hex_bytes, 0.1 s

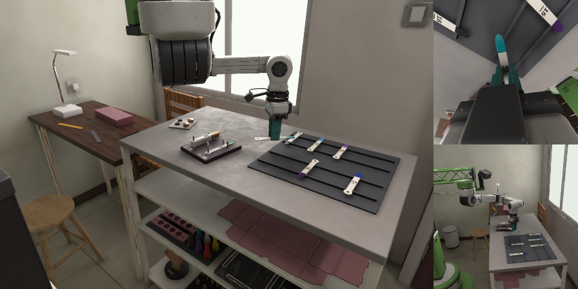R 186 379 845, 1 100 1, 9 1 -100, 15. Base. Camera 1321, -1 44 90, 100 1 0

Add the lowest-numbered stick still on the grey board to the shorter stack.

6EB7728068038036F9E49800800800
